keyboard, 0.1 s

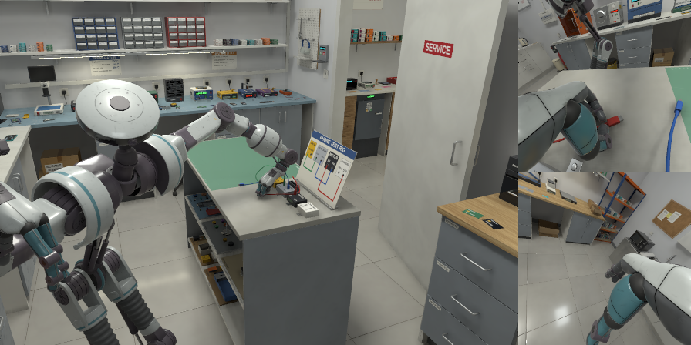R -405 423 595, 0 100 0, 92 0 -40, 119, tips 21 -14 152, 30 130 154, 6 130 155. L 20 926 1951, -24 95 17, 56 -1 83, 0, tips 24 -43 133, 27 -72 135, 8 -54 92. Base. Camera 1825, 0 38 93, 100 0 0

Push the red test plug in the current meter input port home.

L> thumb 0 -2 0 index 0 1 0
